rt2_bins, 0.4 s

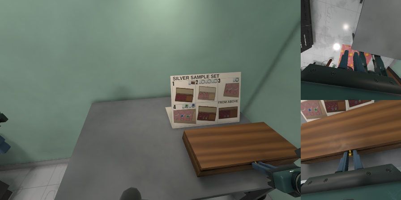R 283 -459 75, 71 2 -70, 2 -100 -2, 15. L 340 349 282, -1 0 -100, 1 -100 0, 16. Base. Head -8 37. Camera 116 -12 568, 79 -11 -61, -13 -99 0

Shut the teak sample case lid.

0 127 128 121 127 125 128 175 128 128 128 128 128 128 217 128 128 128 128 128
